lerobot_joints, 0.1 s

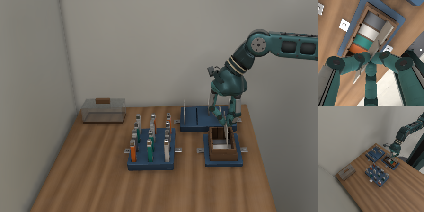R joints -35 -13 107 9 -52 167, 315 183 100, 3 3 -100, -70 -71 -4, 1, tips 0 -10 152, 7 4 151, -7 4 151. Torso joints 831. Base. Camera -398 1017 686, 69 -57 -44, -66 -75 -6
{"j1.pos": -35.2, "j2.pos": -13.4, "j3.pos": 107.3, "j4.pos": 8.8, "j5.pos": -52.5, "j6.pos": 166.9, "grip.pos": 0, "thumb_x.pos": 0.0, "thumb_y.pos": -9.8, "thumb_z.pos": 152.3, "index_x.pos": 6.9, "index_y.pos": 4.0, "index_z.pos": 151.5, "middle_x.pos": -7.1, "middle_y.pos": 4.1, "middle_z.pos": 151.4, "t1.pos": 830.7, "forward.pos": 0.0, "left.pos": 0.0, "turn_left.pos": 0.0}

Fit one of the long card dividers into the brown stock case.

{"j1.pos": -35.1, "j2.pos": -13.3, "j3.pos": 106.7, "j4.pos": 9.1, "j5.pos": -52.0, "j6.pos": 166.8, "grip.pos": 0, "thumb_x.pos": 0.0, "thumb_y.pos": 1.9, "thumb_z.pos": 145.7, "index_x.pos": -1.1, "index_y.pos": -5.0, "index_z.pos": 144.5, "middle_x.pos": -0.1, "middle_y.pos": -3.9, "middle_z.pos": 145.4, "t1.pos": 830.6, "forward.pos": -0.2, "left.pos": 0.0, "turn_left.pos": 0.0}
